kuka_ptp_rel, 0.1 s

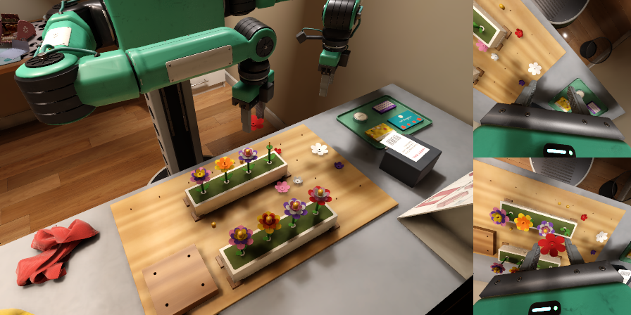R joints 97 12 -91 102 -83 90 -116, 483 56 236, -1 -1 -100, -45 90 0, 51. L joints 99 76 -98 130 93 -90 88, 424 349 206, 0 0 -100, -57 82 0, 65. Torso joints 641. Base. Camera 1005 -261 709, -64 32 -70, 49 87 -5

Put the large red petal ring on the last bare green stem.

R: PTP_REL {A1 -0.13, A2 -2.21, A3 0.05, A4 -2.04, A5 -0.20, A6 0.01, A7 -0.89}
R: GRIP(49.0)
L: PTP_REL {A1 0.01, A2 -0.05, A3 0.00, A4 0.01, A5 0.00, A6 -0.02, A7 0.06}
